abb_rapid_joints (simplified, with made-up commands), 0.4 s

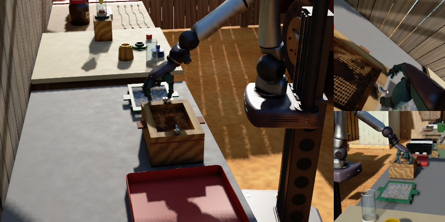R joints -36 10 -17 114 -6 19 13, 498 159 137, 0 0 -100, 98 20 0, 60, tips 15 9 124, 24 84 125, 6 84 125, -10 40 67, -21 39 60. Torso joints 600. Base. Camera 399 1802 870, 4 -90 -44, -100 -4 0
MoveAbsJ [-35.8,10.4,-17.2,114.1,-6.0,19.3,13.4], v10, fine, tool0;
g_MoveTo 59.9;
Set_thumb [15.1,9.2,124.2];
Set_index [23.6,84.2,125.3];
Set_middle [6.4,84.0,125.4];
Set_ring [-9.9,40.5,66.6];
Set_little [-21.3,39.1,60.1];
Set_torso [600.4];
Set_base [0.0,0.0,0.0];

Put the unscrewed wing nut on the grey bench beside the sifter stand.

MoveAbsJ [-42.1,8.7,-20.9,117.5,-13.6,16.6,22.5], v80, fine, tool0;
g_MoveTo 49.3;
Set_thumb [15.1,14.2,124.2];
Set_index [23.6,79.2,125.3];
Set_middle [6.4,79.0,125.3];
Set_ring [-10.1,40.0,66.0];
Set_little [-21.5,38.5,59.6];
